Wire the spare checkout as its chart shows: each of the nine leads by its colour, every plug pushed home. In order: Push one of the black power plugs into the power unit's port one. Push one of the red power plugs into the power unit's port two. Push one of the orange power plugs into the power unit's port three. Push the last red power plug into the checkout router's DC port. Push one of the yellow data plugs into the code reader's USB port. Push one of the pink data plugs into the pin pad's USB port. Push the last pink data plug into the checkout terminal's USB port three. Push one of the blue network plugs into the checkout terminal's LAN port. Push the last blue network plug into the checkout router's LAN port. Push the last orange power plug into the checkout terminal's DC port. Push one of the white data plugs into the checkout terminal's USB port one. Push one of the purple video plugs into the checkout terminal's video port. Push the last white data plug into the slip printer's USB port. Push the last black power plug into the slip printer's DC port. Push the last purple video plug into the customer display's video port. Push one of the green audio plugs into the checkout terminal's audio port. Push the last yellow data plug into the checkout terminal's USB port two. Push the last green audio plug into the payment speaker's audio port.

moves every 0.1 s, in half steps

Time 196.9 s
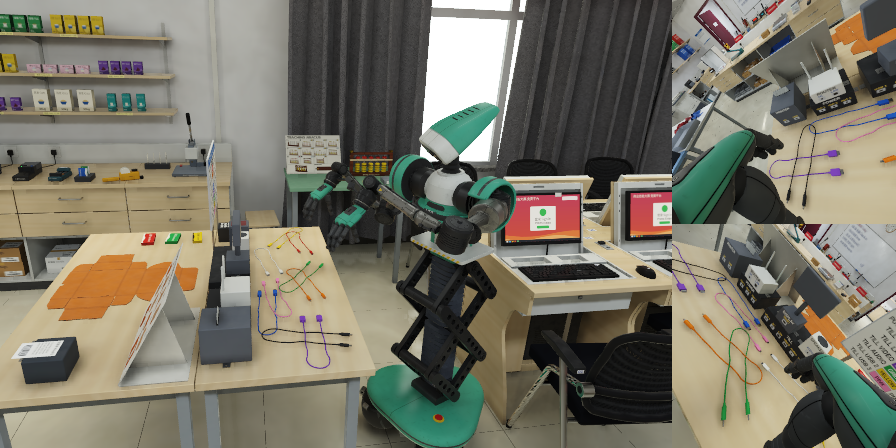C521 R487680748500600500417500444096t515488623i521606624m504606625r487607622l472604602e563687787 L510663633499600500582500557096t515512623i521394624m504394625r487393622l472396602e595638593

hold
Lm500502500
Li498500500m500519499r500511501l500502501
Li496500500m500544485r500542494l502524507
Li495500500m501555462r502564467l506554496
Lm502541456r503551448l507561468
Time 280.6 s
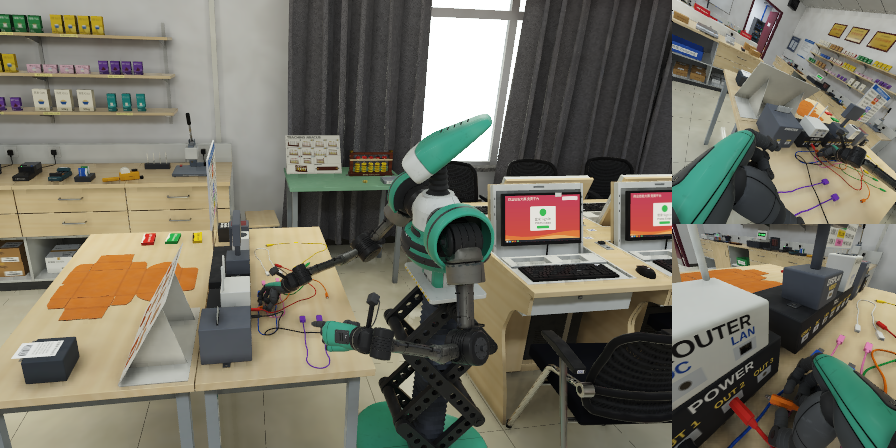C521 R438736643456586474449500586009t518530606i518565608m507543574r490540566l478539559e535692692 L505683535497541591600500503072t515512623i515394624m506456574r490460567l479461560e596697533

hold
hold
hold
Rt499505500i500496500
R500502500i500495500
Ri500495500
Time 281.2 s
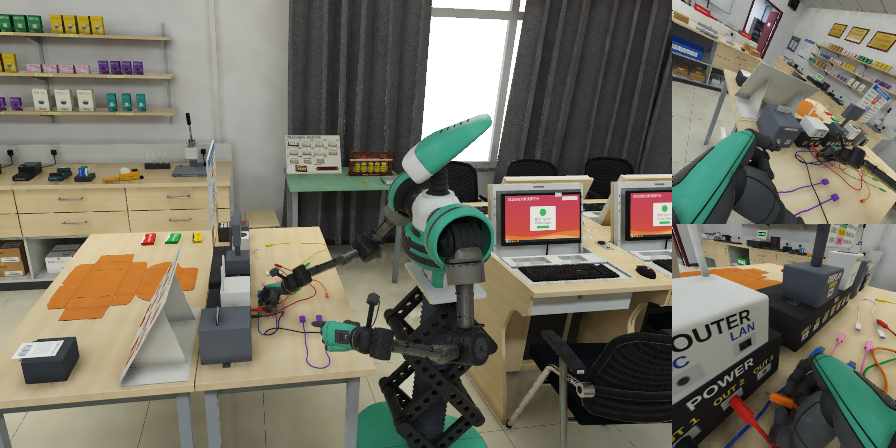C521 R438737643456586474449500586005t518533607i518562608m507543574r490540566l478539559e535692692 L505683535497541591600500503072t515512623i515394624m506456574r490460567l479461560e596697533

Ri501495500
Rt500501499i501495500
Rt500499499i500498499
Rt501508495i501491495m500501498r500500498l501500499
Rt502516491i503485490m500500497r500500497l501500497
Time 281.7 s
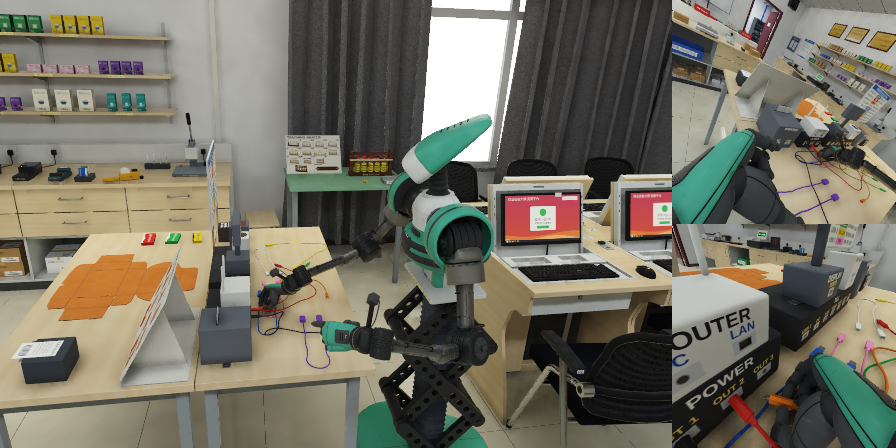C521 R438737643456586474449500586002t517534606i518557607m507543573r490540566l478539559e535692692 L505683535497541591600500503072t515512623i515394624m506456574r490460567l479461560e596697533

Rt503519489i504483489m500500497
Ri504483489m500500497r500500497
Rm500500497r500500497l501500498
Rm500500497l501501498
Rt502518489i504482488m500500497r500500497l500500498
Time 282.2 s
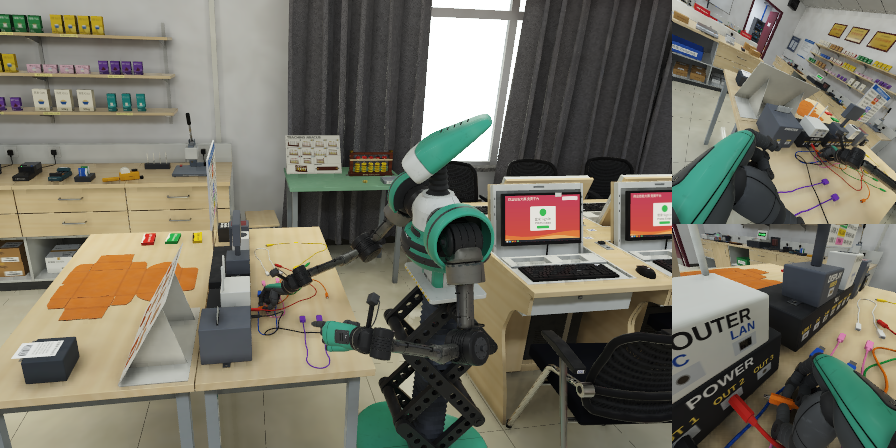C521 R438737643456586474449500586000t518535606i519556608m507543568r490540561l479540555e535692692 L505683535497541591600500503072t515512623i515394624m506456574r490460567l479461560e596697533

Rm500500497l500500498
R501496502t502519489m500500497r500501497l500500498
R501492502
R501488502497504499500m500501498r500501498l500501498
R503484501497512499500
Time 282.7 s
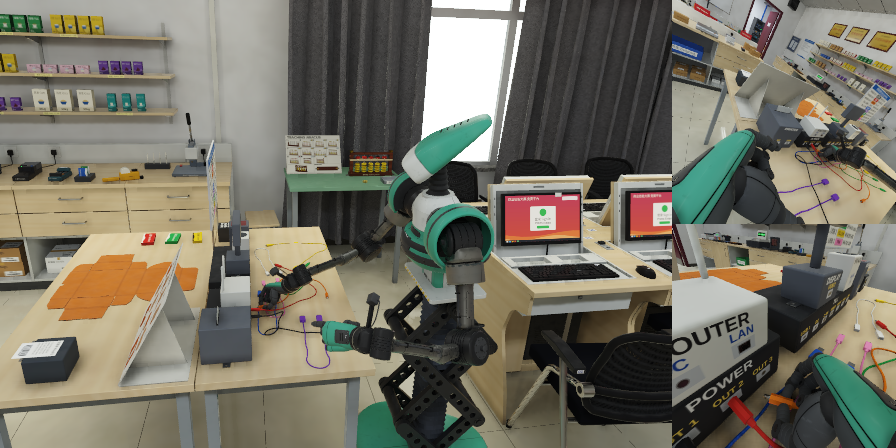C521 R438736644456586474450500586000t517535606i519556608m507544564r490541558l479540552e535692692 L505683535497541591600500503072t515512623i515394624m506456574r490460567l479461560e596697533

R505480502495524498500m500501498r499501499
R510482506489540496500t502516491i503484490r499501499l500501499
R511488508488546494500t502511494i503488493m500501499e491502462
R510492506491538495500t502513493i503486492r500501499
R506496504495524498500t502515491i503485490
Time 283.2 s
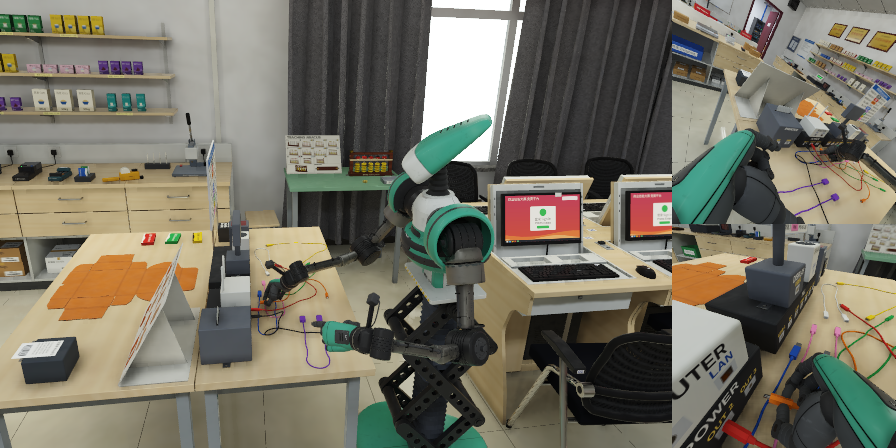C521 R440733645452586481478509597000t518535606i518556608m507545562r490542556l478542551e534693685 L505684535497541591600500503072t515512623i515394624m506456574r490460567l479461560e596697533

R503498501497512499500
R501498502500504500500
R500498500
R500500500
R496500500499502498500
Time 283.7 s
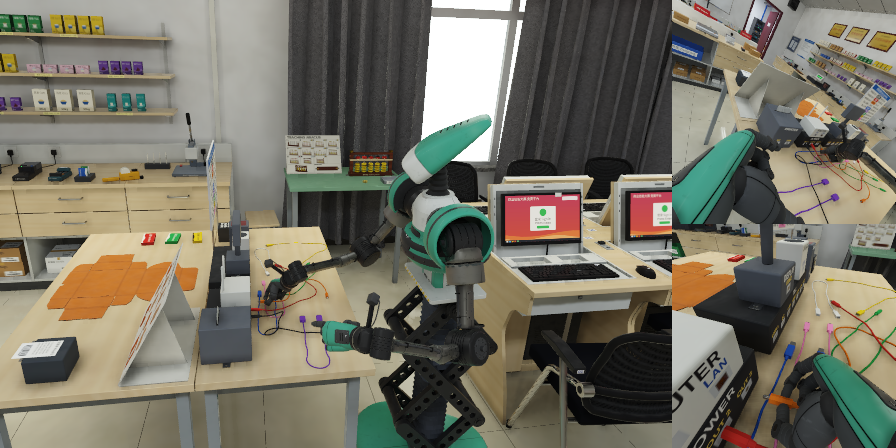C521 R441732645451585483483510598001t518535606i520556608m507545562r490543556l478542551e534693683 L505683535497541591600500503072t515512623i515394624m506456574r490460567l479461560e596697533

R486500498500508496500
R479498497501512493500
R478498495503514492500
R482498495503510492500
R490498498500506496500
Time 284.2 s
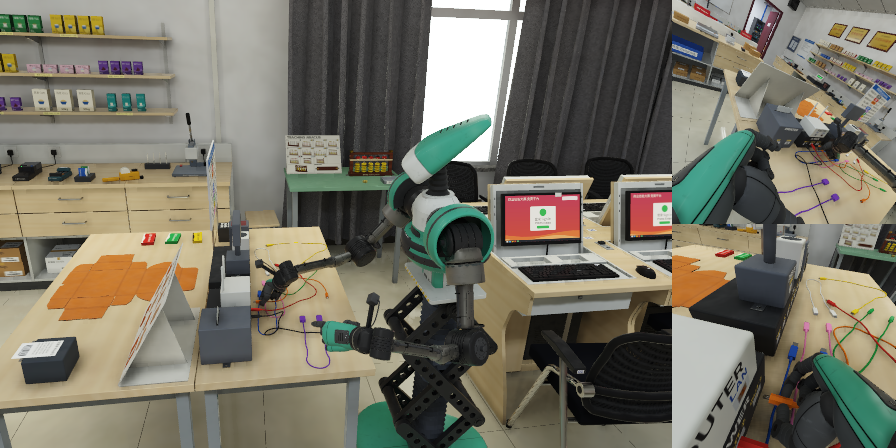C521 R436732645455588488493510599001t518535606i520556608m507545562r490543556l478542551e528690676 L505684535497541591600500503072t515512623i515394624m506456574r490460567l479461560e596697533

hold
hold
hold
R500502500
R497502499
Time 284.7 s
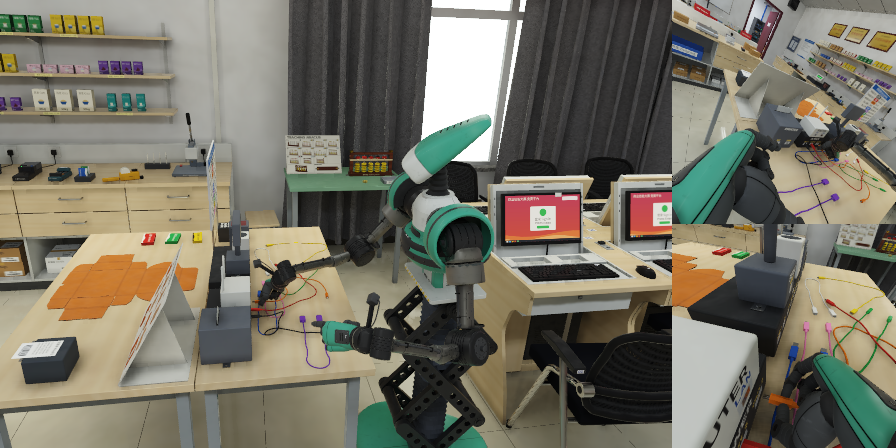C521 R436733645455588488494510599001t518535606i520556608m507545562r490543556l478542551e528689675 L505684535497541591600500503072t515512623i515394624m506456574r490460567l479461560e596697533

R493502499
R490500498
R493498499
R495498498
hold
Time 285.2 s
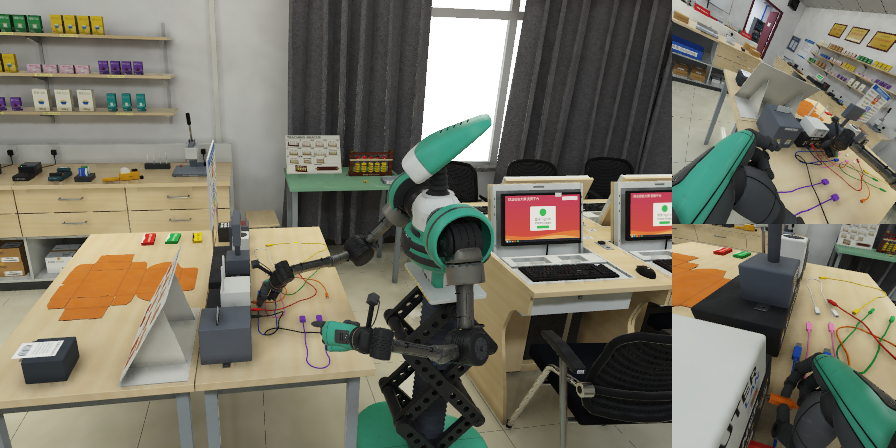C521 R434733644455589488494510599001t517535606i520556608m507545562r490543556l478542551e527688674 L505683535497541591600500503072t515512623i515394624m506456574r490460567l479461560e596697533

hold
Rt503516491i503484490
Rt503518489i503482488
R498498501t504522486i504479485
R494498501500504500500t505527481i506476480
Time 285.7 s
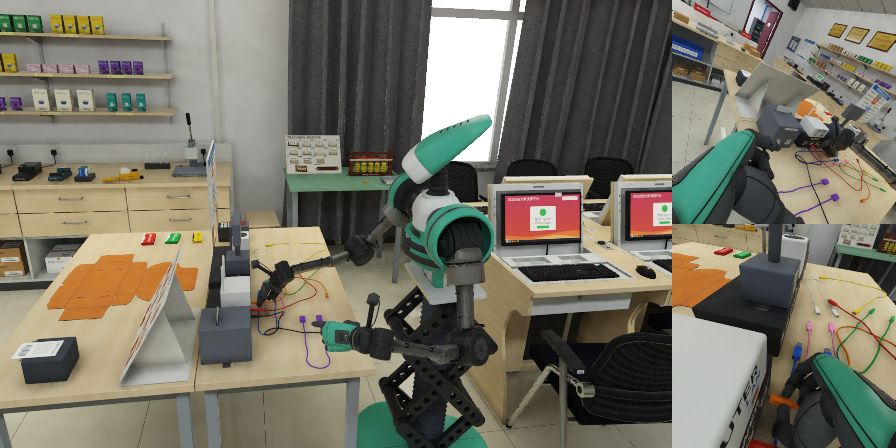C521 R434733644455589488494510599000t517535606i519556608m507545562r490543556l478542551e527688674 L505683535497541591600500503072t515512623i515394624m506456574r490460567l479461560e596697533

R489496501500506500500t505527480i506475479
R487496500500508500500t505528479
R484496499500508500500i507474478
R482496500501508502500
R480496501501508502500
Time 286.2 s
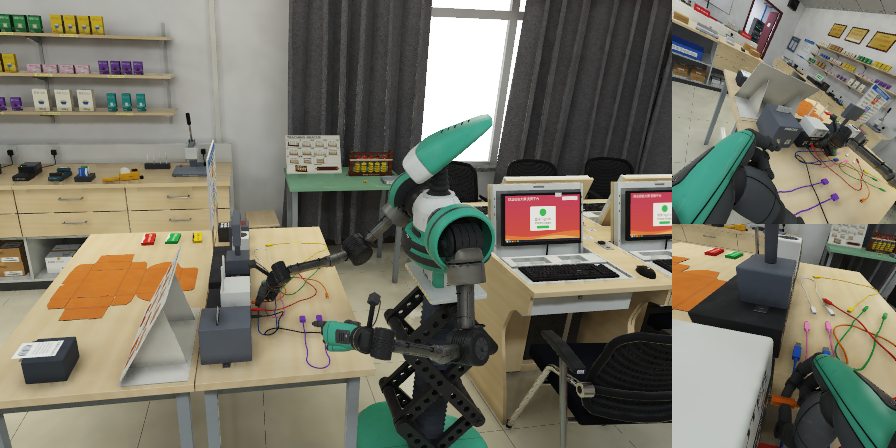C521 R433732644454589491500510600000t514536606i518557608m507545562r490543556l478542551e525686671 L506683535497541591600500503072t515512623i515394624m506456574r490460567l479461560e596697533

R478496500500506500500
R477496498500506500500
R482498500
hold
hold
hold
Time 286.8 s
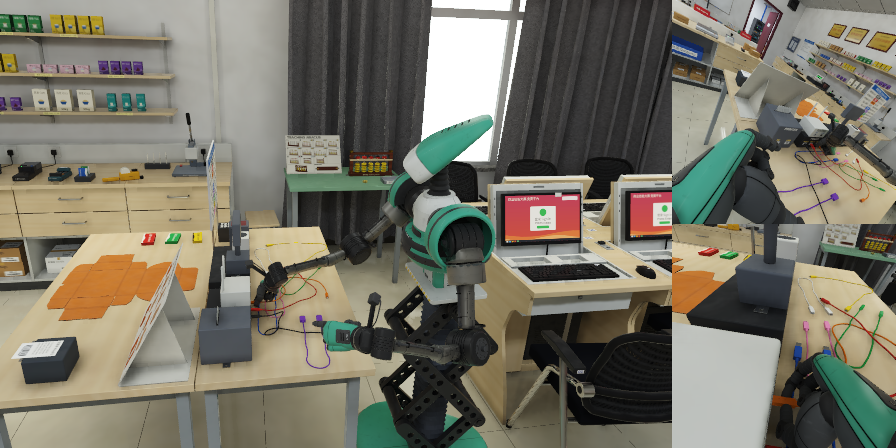C521 R431733644455589493503509599000t513537606i518557609m507545562r490543556l478542551e523684668 L506683535497541591600500503072t515512623i515394624m506456574r490460567l479461560e596697533

R488496503t506522485i505478484
R492496506t502508496i501491496
R494496505t500499500i500501500
R495494504
R497490504t502498500i500503500
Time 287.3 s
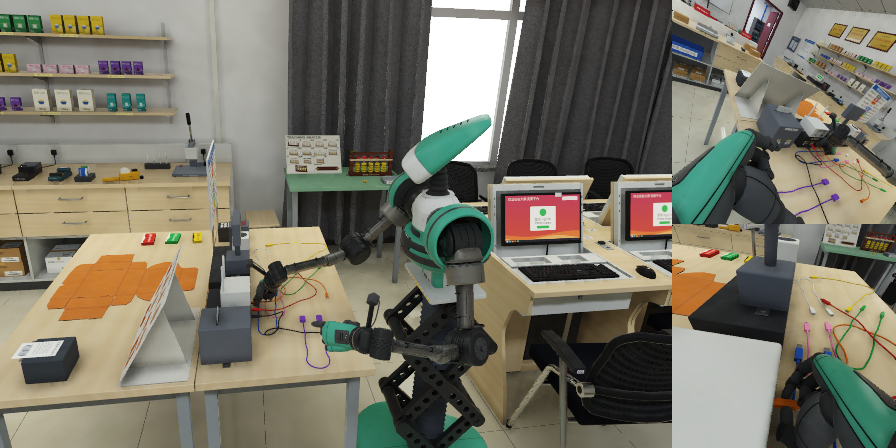C521 R431732644454588493503510599002t512535606i518558609m507545562r490543556l478542551e523685669 L505684535497541591600500503072t515512623i515394624m506456574r490460567l479461560e596697533

R503486505t501498500i500503500
R510478506t501495500i499506500m500499502r500499501l500499501
R517470512t502496500i499504499m500499505r500497503
R524462526500502500500t503498500m500499506r500498506l501498505
R531458545501506502500t503501500m499500506l501499504e515516550
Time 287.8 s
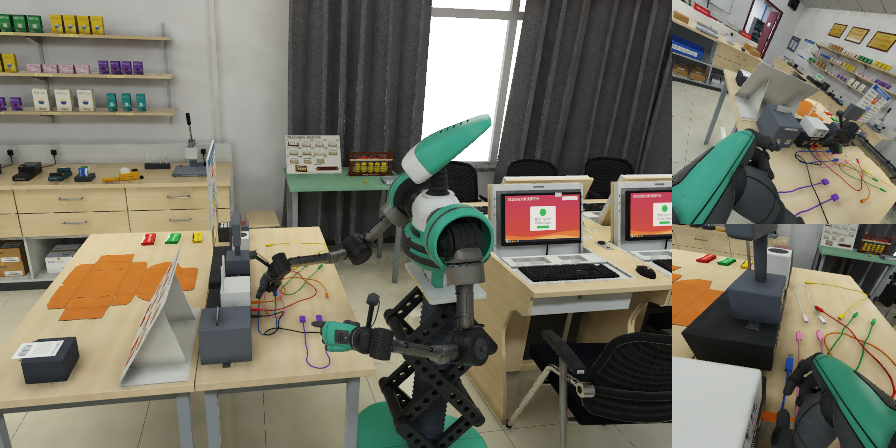C521 R435724648454588493504510599009t515530606i518563608m507544568r490540560l478540554e525687673 L505684535497541591600500503072t515512623i515394624m506456574r490460567l479461560e596697533

R537462571503508501500t502501500m499500506l501498504
R537470591503510501500m500499505r500500502l501498503
R533480609503512501500t501500500r500500502l500499503
R524488619504514500500m500500502r500500502l500500502
R514496626505516502500r500500502e524500573
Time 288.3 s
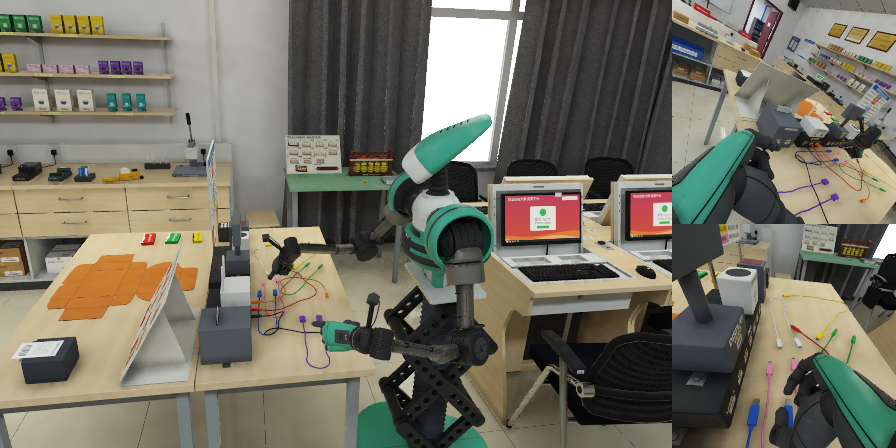C521 R443718675452588501514507599008t517531606i518563608m506543574r490540564l479538558e532691691 L505683535497541591600500503072t515512623i515394624m506456574r490460567l479461560e596697533

R505504629505516502500r500500502l500501501e522494569
R498508630505516502500e518490560
R494508630505516502500r500500501e516488552
R494508630505518502500e515486548
R496510629505516502500e513486545
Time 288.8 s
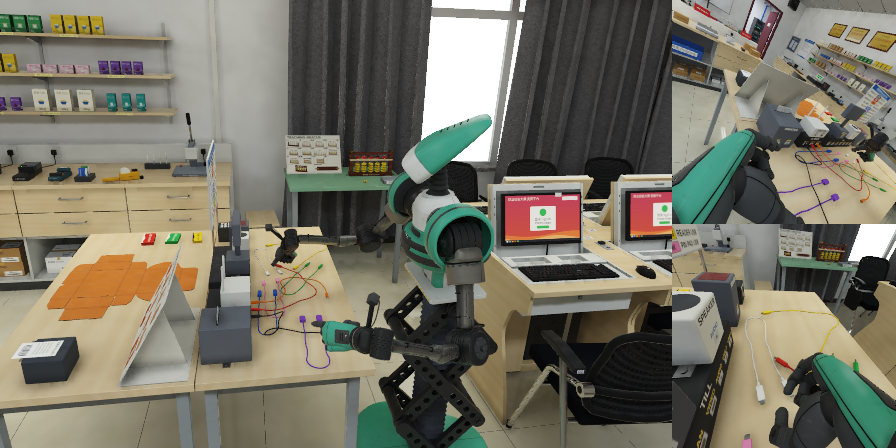C521 R443720709452587512529503596008t517531606i518563608m506543574r490540566l478539559e538688706 L505684535497541591600500503072t515512623i515394624m506456574r490460567l479461560e596697533

R496512624505516502500e510486539
R496516615504514500500e506484530
R495526596504512500500e503488521
R498534574503510501500
R499542545503506501500
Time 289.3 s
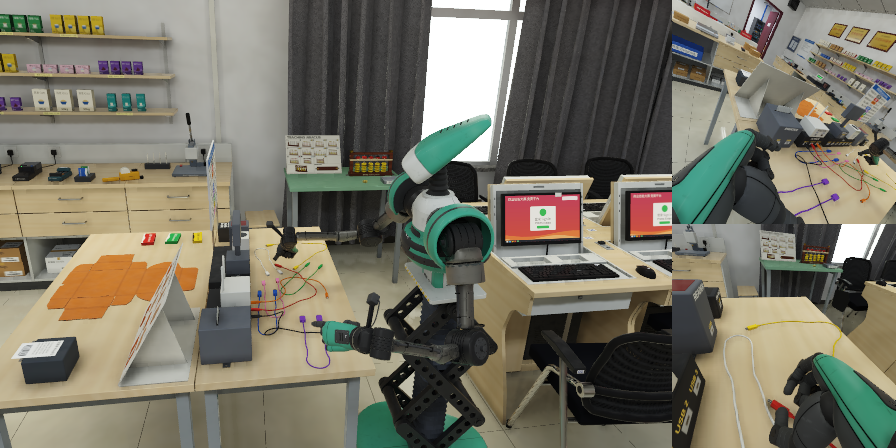C521 R443727734453586519539501592008t517531606i518563608m506543574r490540566l478539559e539685713 L505684535497541591600500503072t515512623i515394624m506456574r490460567l479461560e596697533

R501540524
R499532507
R501520502
R499510498
hold
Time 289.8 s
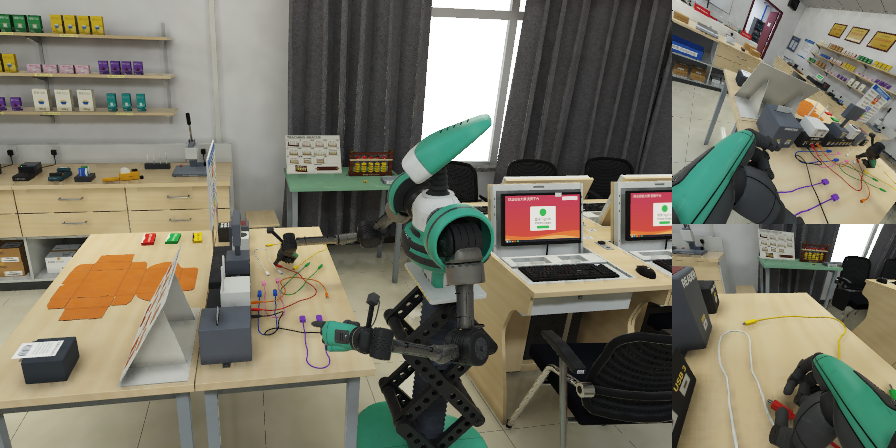C521 R442733736453586520539500592008t517531606i518563608m506543574r490540566l478539559e539686712 L505683535497541591600500503072t515512623i515394624m506456574r490460567l479461560e596697533

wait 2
R500502500
R499506498
R498510496
R496510497500498500500
R497510499
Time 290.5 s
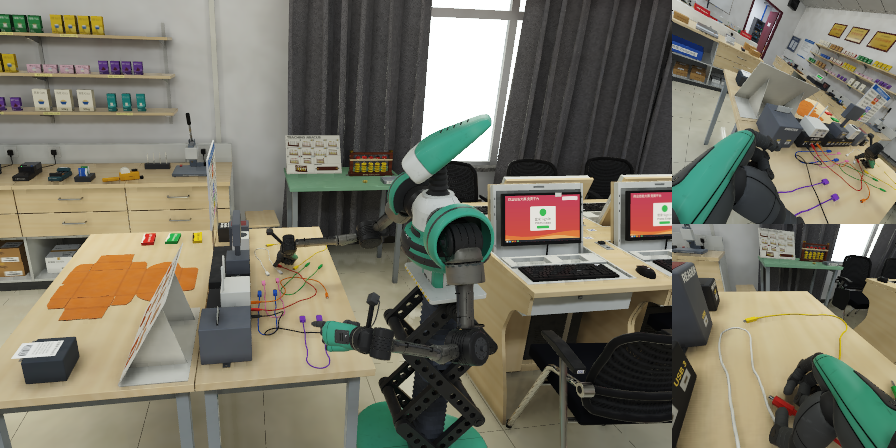C521 R442735736453586520539500592008t517531606i518563608m506543574r490540566l478539559e539686711 L505684535497541591600500503072t515512623i515394624m506456574r490460567l479461560e596697533

R500510500
R500510500
R500508500
R500506500
R500508500
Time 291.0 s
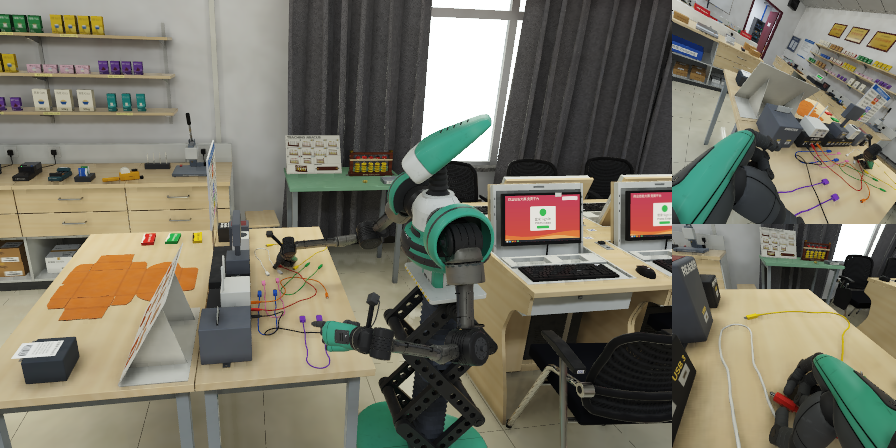C521 R442737736453586520538500592008t517531606i518563608m506543574r490540566l478539559e539687711 L505683535497541591600500503072t515512623i515394624m506456574r490460567l479461560e596697533

R500508500
R500506500
R500506500
R500500500t500499500
hold
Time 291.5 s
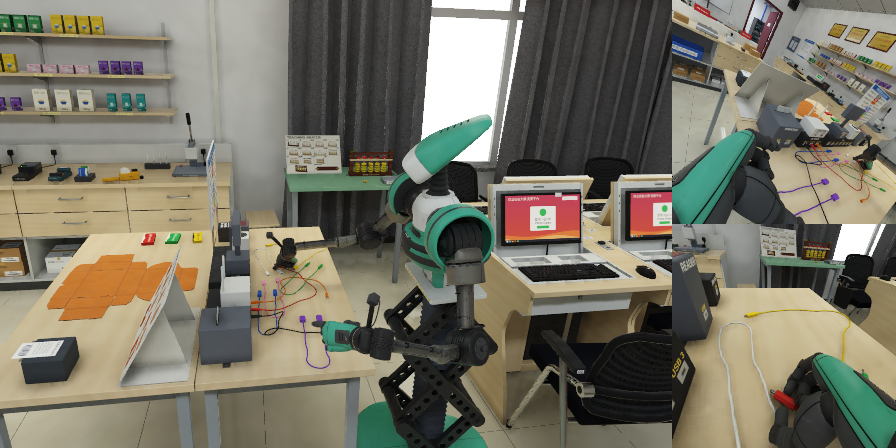C521 R442738736452586520538500592008t518531606i518563608m506543574r490540566l478539559e539687710 L505683535497541591600500503072t515512623i515394624m506456574r490460567l479461560e596697533

hold
hold
Rt500499501
hold
hold
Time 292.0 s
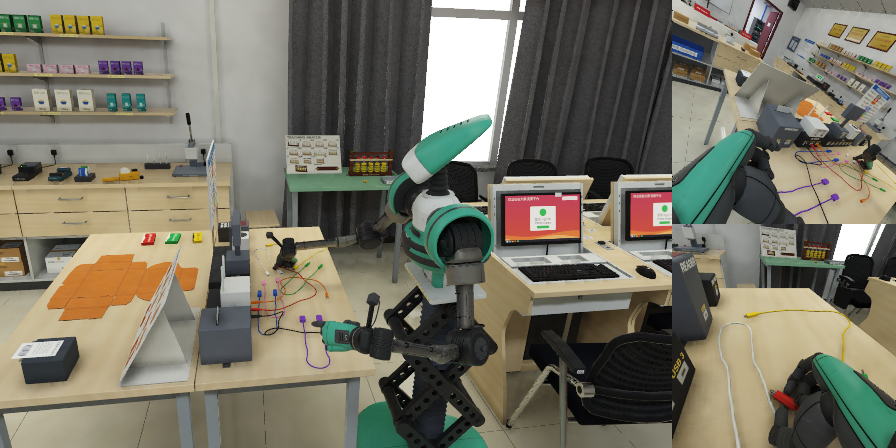C521 R442738736453586520538500592008t518530606i518563608m506543574r490540566l478539559e539687710 L505683535497541591600500503072t515512623i515394624m506456574r490460567l479461560e596697533

Rt499501501i500498500
Rt500505500i501495500
hold
Ri501495500
Ri501495500
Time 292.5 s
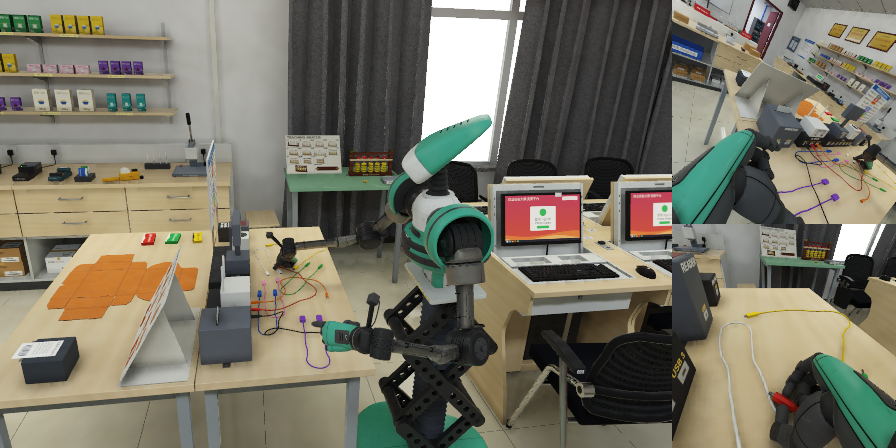C521 R442738735453586520538500592003t518534607i519559608m506544574r490540566l478539559e539687710 L505684535497541591600500503072t515512623i515394624m506456574r490460567l479461560e596697533

Rt500502498i501495497
Rt501510494i502489493m500500497r500500497l501500498
Rt502517490i503483488
Rt502518490i503483489m500500497r500500497l501500497
Rm500500497r500500497
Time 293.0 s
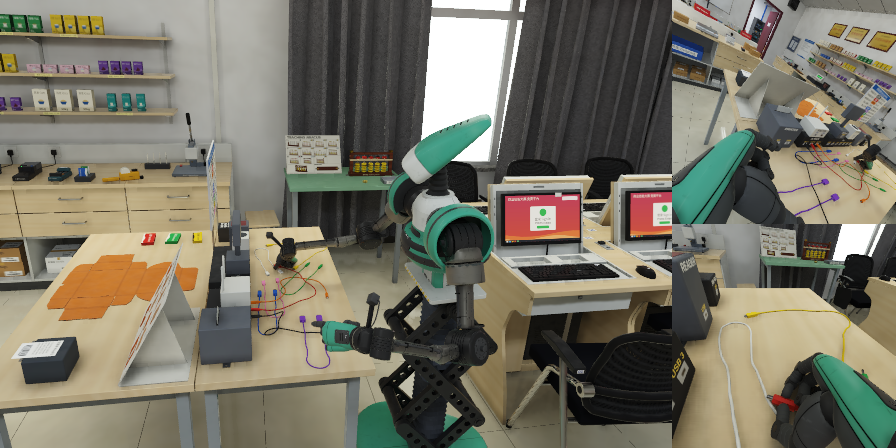C521 R442738736453586520538500592000t518535606i519557608m506544571r490540563l479539557e539687710 L505683535497541591600500503072t515512623i515394624m506456574r490460567l479461560e596697533

Rt501513493i502486492m500500497l501500498
Rt501509496i502490495m500500497r500500497l500500498
Rm500500497r500500497l500500498
Rm500500497l500500498
Rm500500497r500501497l500501498
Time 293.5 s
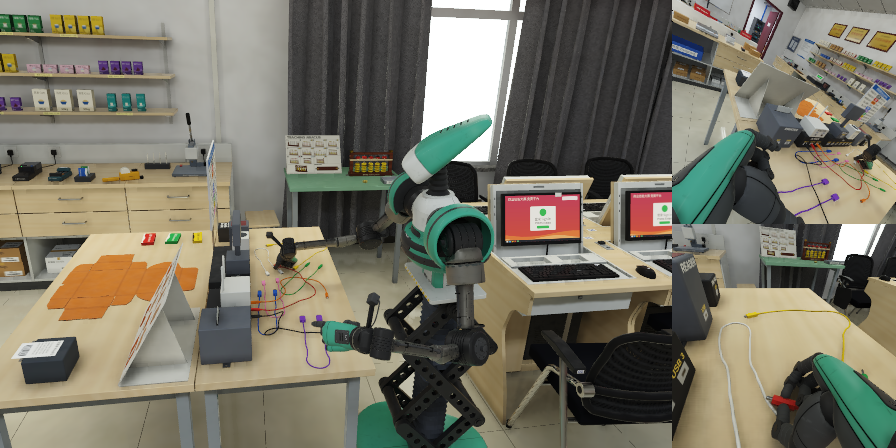C521 R442738736453586520538500592000t517535606i519557609m506544566r490540559l479539554e539687710 L505683535497541591600500503072t515512623i515394624m506456574r490460567l479461560e596697533

R500496500t501510495i501489494m500500497l500501498
R502490499t502512494i502488493m500501498
R500480496500498500500t501509495i501490494m500501498r500501499l500501499
R501470488500496500500i502490494
R503460470500492500500r499501499l500501499
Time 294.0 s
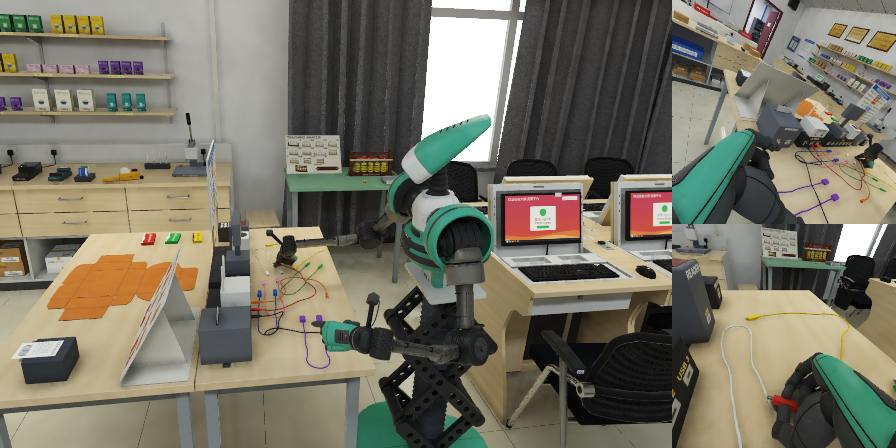C521 R442735734452586519537500593001t517535606i518556609m506545563r490541557l478541551e539687711 L505683535497541591600500503072t515512623i515394624m506456574r490460567l479461560e596697533

R504454449500486500500r499501499
R506450421500478500500t501510495r499502499
R508452398500472500500t502512494i503488492e513506505
R509452385500468500500t502514493i503486491r500501500e509506500
R510452378500466500500t503516491i504484489e504506494
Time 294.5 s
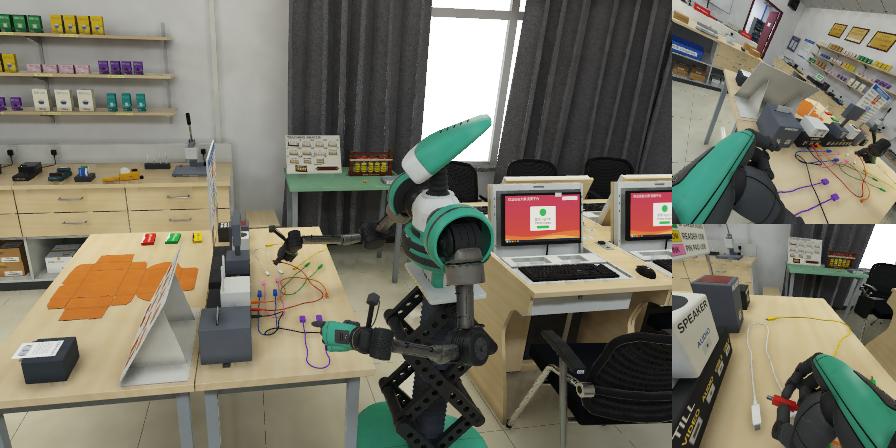C521 R443723716450586511521500598001t517535606i518556609m506545562r490543556l478542551e543688712 L505684535497541591600500503072t515512623i515394624m506456574r490460567l479461560e596697533

R511452375498464501500t503518490i504483488e497506486
R509454376498464501500t503519488i504481486e491504482
R509458389500468500500
R507464405500472500500
R504474431499480498500t503518489i504482487
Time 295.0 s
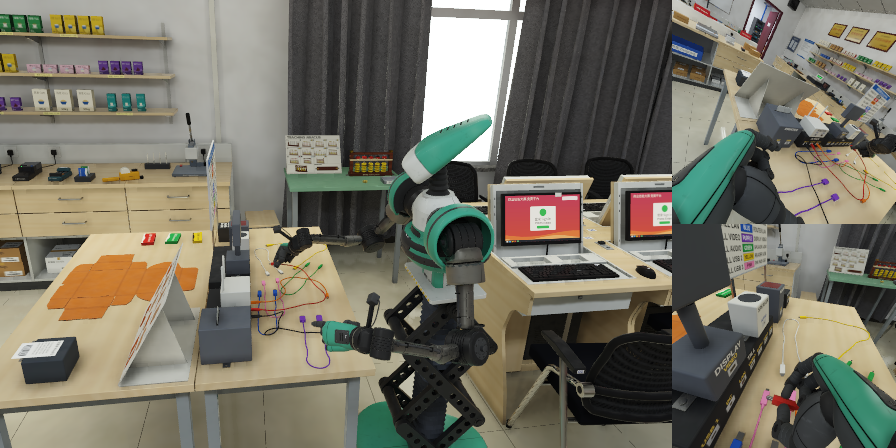C521 R445711683448586494489499599000t517535606i519557609m506545562r490543556l478542551e541690708 L505684535497541591600500503072t515512623i515394624m506456574r490460567l479461560e596697533

R503484456499488498500t502517491i503483489
R500490478498494501500t502512494i502487492m500501499r500501499
Rt502509495i502490494
hold
Rm500500501
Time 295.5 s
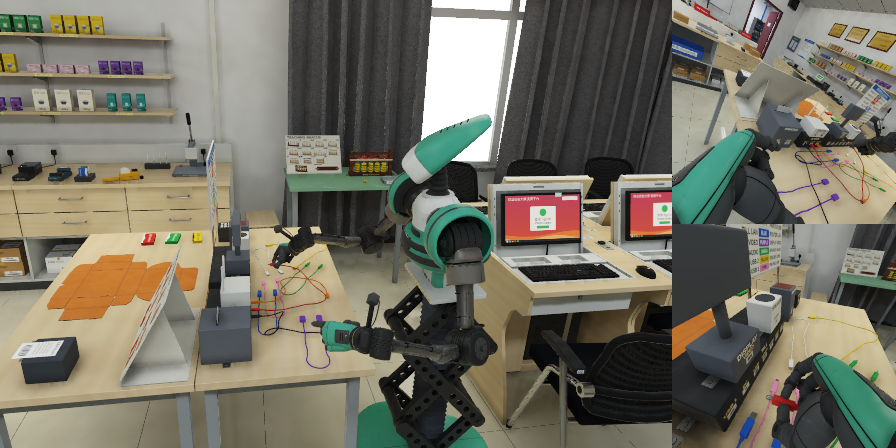C521 R445708676449586491483500599001t517535606i519556609m506546562r490544555l478542551e539690706 L505683535497541591600500503072t515512623i515394624m506456574r490460567l479461560e596697533

hold
hold
B500504500
B500514500
B500525500
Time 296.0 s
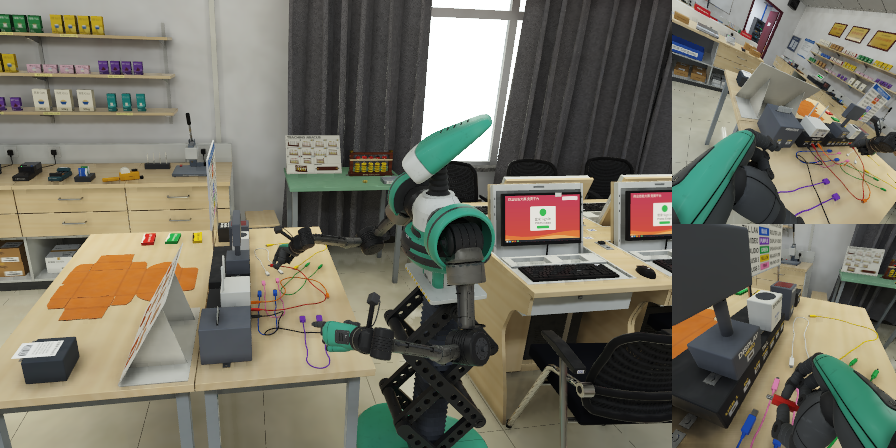C521 R445709674449586490483501599001t517535606i518556609m506546563r490544555l478542551e540690703 L506683533497541591600500503072t515512623i515394624m506456574r490460567l479461560e597697530

B500536500
B500544500
B500551500
B500554500
B500554499
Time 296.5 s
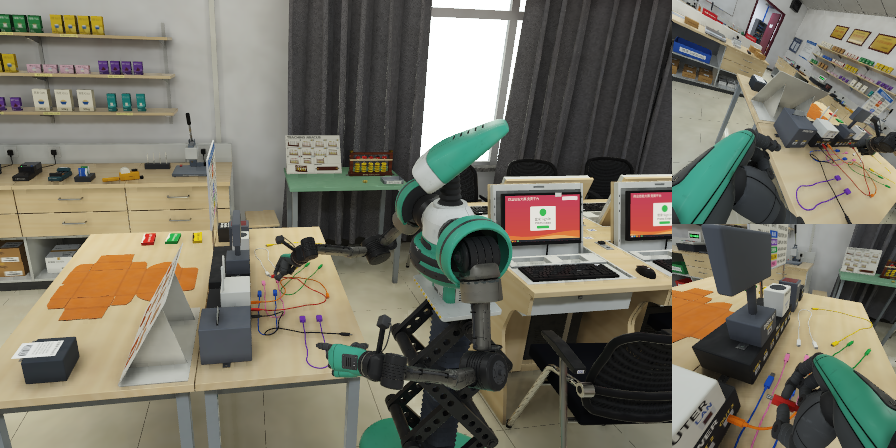C521 R449709651449586491483500599001t517535606i518556609m506546563r490544555l478542551e544690681 L510683510497541591600500503072t515512623i515394624m506456574r490460567l479461560e601697508

B500552499
B500548500
B500541500
B500532500
B500521500
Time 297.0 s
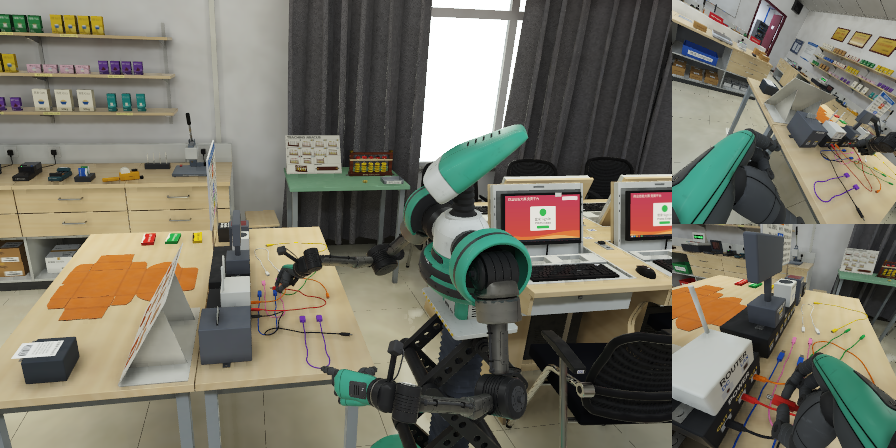C521 R454708627449586491483500599001t517535606i518556609m506546563r490544555l478542551e548690658 L514684485497540591600500503072t515512623i515394624m506456574r490460567l479461560e604697485

B500509500
hold
hold
hold
hold
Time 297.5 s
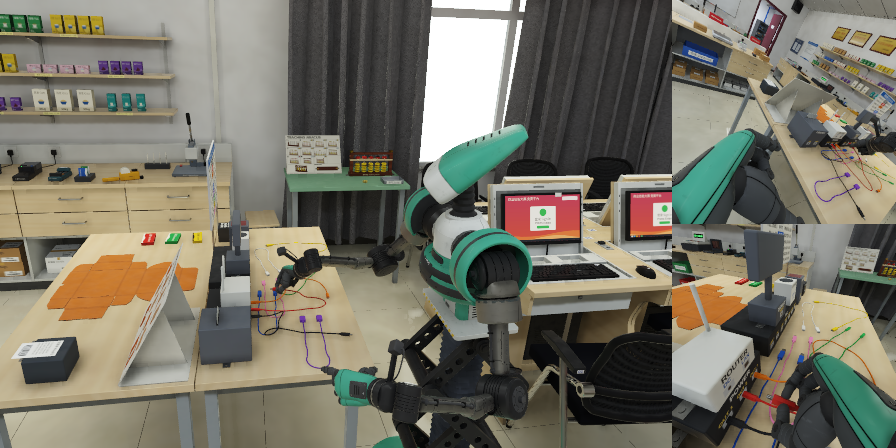C521 R454709627449585491483501599001t517535606i518556609m506546563r490544555l478542551e548690656 L514683486497541591600500503072t515512623i515394624m506456574r490460567l479461560e605697483

hold
hold
hold
R496502506
R490506507
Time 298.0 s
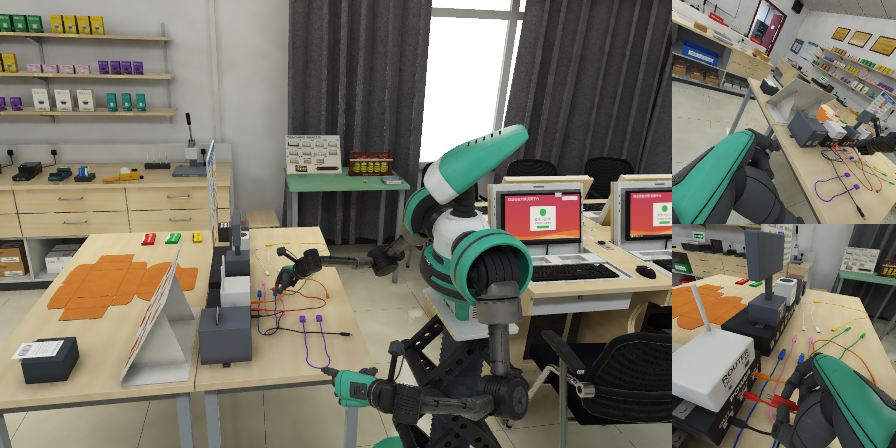C521 R453709628449585491483500599001t517535606i518556609m506546563r490544555l478542551e548690656 L514683485497541591600500503072t515512623i515394624m506456574r490460567l479461560e605697483

R478512506
R469518504
R462522500
R462522496t501510495i502490494r500499500
R471516496t502512493i503488492
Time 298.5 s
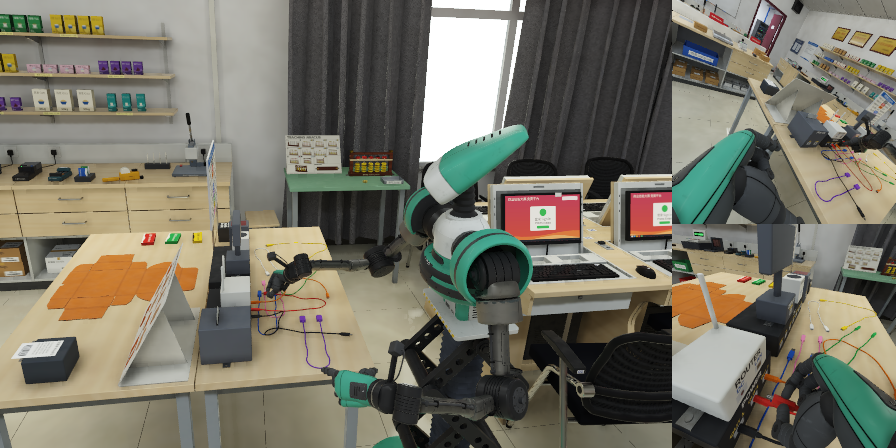C521 R445714628449586491483501599001t517535606i518556609m506546563r490543555l478542551e545689653 L514684485497541591600500503072t515512623i515394624m506456574r490460567l479461560e605697483

R480508496t502514492i503486491
R490504498t502513493i503487492
Rt501509495i502490494r500501500
hold
hold
Re504506494
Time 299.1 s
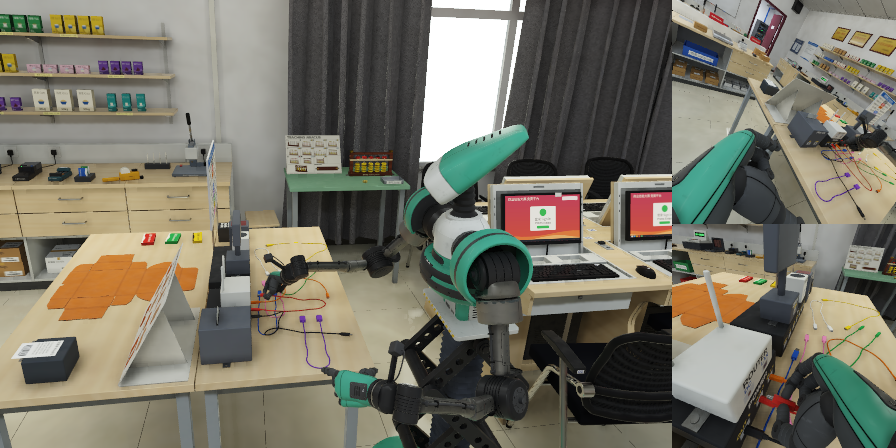C521 R443715627449586491483500599001t517535606i518556609m506546563r490544556l478542551e543689651 L514683485497541591600500503072t515512623i515394624m506456574r490460567l479461560e605697483

R500498500e512518474
Re520528455
Re524532444
R500498500t501511494i502489493e524528439
Rt502513493i503487492e519522447
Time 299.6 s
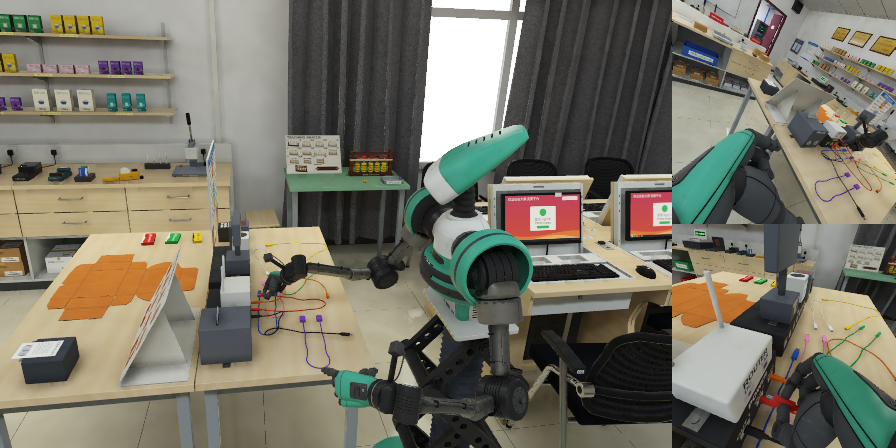C521 R443715628450586490483501598001t517535606i518556609m506546563r490544556l478542551e548695640 L514684485497541591600500503072t515512623i515394624m506456574r490460567l479461560e605697483

Ri503486491
Rt502512494i503488493
Rt501509495i502490494
hold
hold
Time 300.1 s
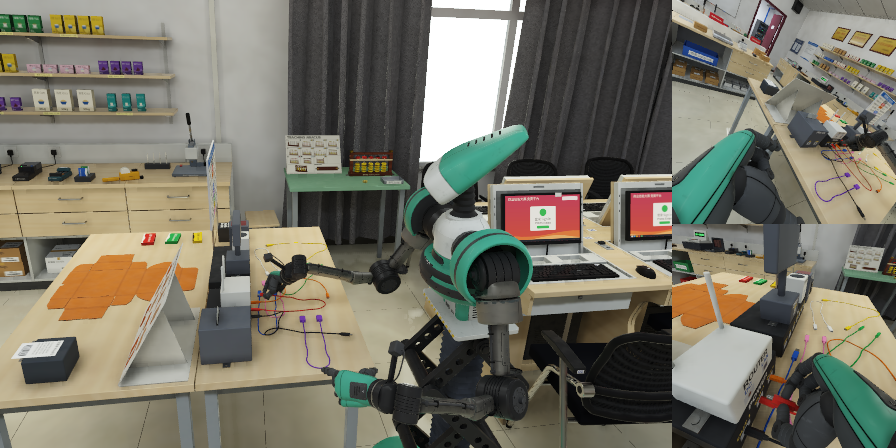C521 R443715628449586491483501599001t517535606i518556609m506546563r490544556l478542551e549697636 L514683485497541591600500503072t515512623i515394624m506456574r490460567l479461560e605697483

R492502497502502495500
R482504495503504488500
R478504495503504483500
R480502496504504485500e461476488
R488500497502502490500
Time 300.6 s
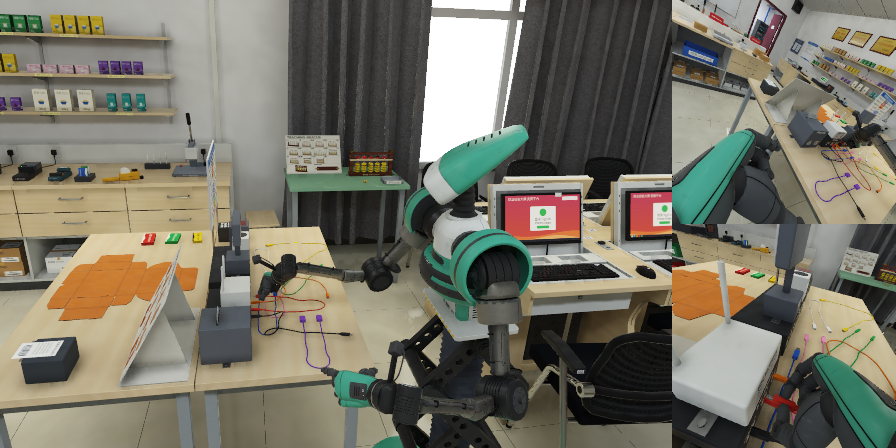C521 R439716627459591494486500599001t517535606i518556609m506546563r490544556l478542551e542693633 L514684485497541591600500503072t515512623i515394624m506456574r490460567l479461560e605697483

hold
hold
hold
hold
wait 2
R499498498
